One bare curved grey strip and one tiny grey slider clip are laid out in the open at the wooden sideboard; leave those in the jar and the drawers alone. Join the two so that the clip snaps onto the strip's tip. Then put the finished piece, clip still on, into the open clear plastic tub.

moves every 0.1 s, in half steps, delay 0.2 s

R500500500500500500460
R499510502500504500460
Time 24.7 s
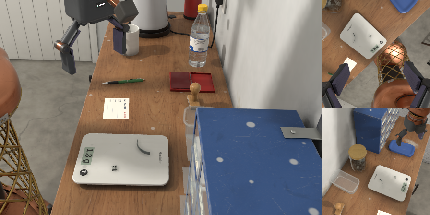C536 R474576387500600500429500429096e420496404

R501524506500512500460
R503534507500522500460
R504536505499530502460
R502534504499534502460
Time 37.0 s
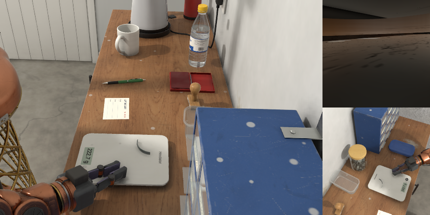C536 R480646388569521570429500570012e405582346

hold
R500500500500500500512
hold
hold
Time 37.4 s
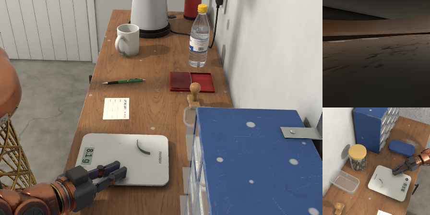C536 R480646388569521570429500570012e405582346

hold
hold
hold
R505486506498500499500e504484498
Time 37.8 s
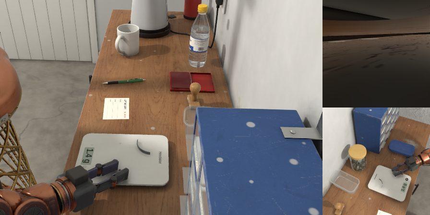C536 R480646388569521570429500570024e405582346

R510474514494500498500e507468497
R511474515482496498500
R511482515471492497500
R511486512466490496500
R508492510465490498500
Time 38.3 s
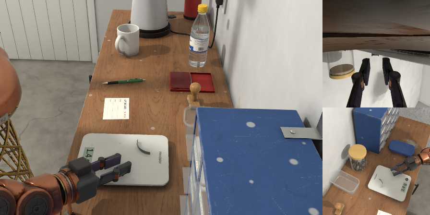C536 R482642391568524569428505569024e406577346

R508494510463488497500
R508494510465486495500
R508494510466484496500
R508496510467484499500
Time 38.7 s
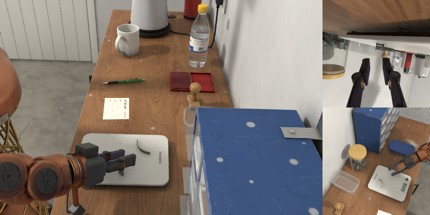C536 R484640393564540565423524560024e409566350

R508494510467484499500
R508494510468482497500
R507496507468482497500
R509496508468480500500
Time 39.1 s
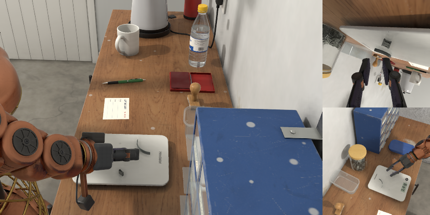C536 R485639396557555561418539542024e414556356

R508496510468478500500
R508496510470478501500
R508496510471478500500
R509498508471478500500
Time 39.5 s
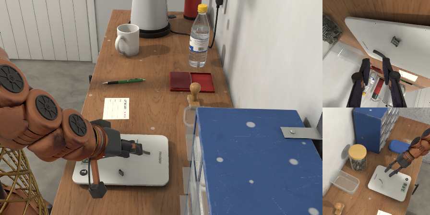C536 R487638398549568554414547518024e421547363

R508498510472476502500
R508498510473474504500
R507498512475474505500
R507498512475474505500
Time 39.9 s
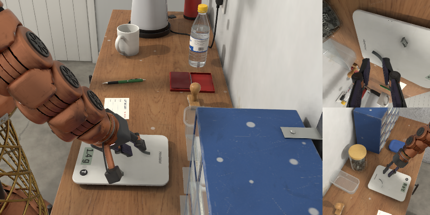C536 R489638399540579546413548492024e429539374

R508500510475472505500
R509500508477472506500
R508498510477472506500
R507498512478470507500
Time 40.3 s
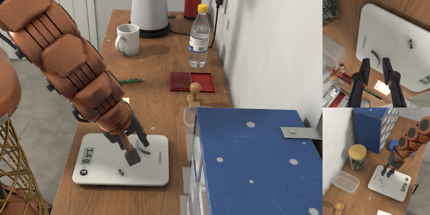C536 R490637402530588538415542469024e437533386

R508502510480470508500
R508504510480470508500
R508502510482470509500
R508502510483470510500
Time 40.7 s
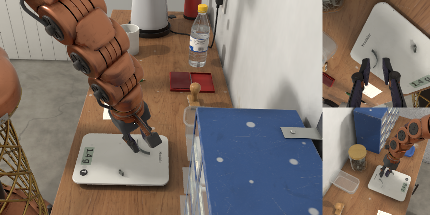C536 R492637404516595527424529442024e445531398

R507504507483470510500
R506504509485468511500
R509508508484468513500
R508514510487470513500
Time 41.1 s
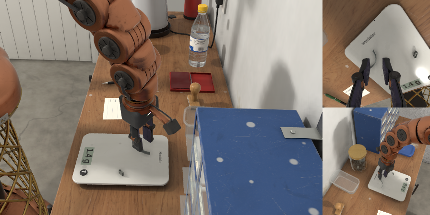C536 R494638406504599516438515423024e452532408

R504520508490476510500
R505520503495486507500
R499512502498492503500
hold
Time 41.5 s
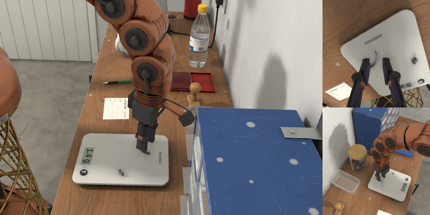C536 R495641408492600506455502410024e458537416

hold
R500500500
hold
R500500500
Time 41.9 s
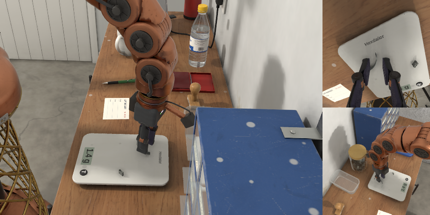C536 R495642408491599504459500409024e459538416

R500502500500502500500
R499512502500506500500
R499522502500508500500
R499524502
R499518502
hold
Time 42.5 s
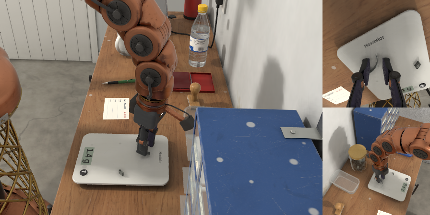C536 R495645408491599505455500410024e460540416

R500504500
R500502500500500500476
hold
hold
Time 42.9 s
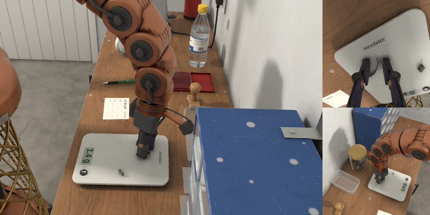C536 R495647409491599505455500411024e460542416

hold
hold
hold
hold
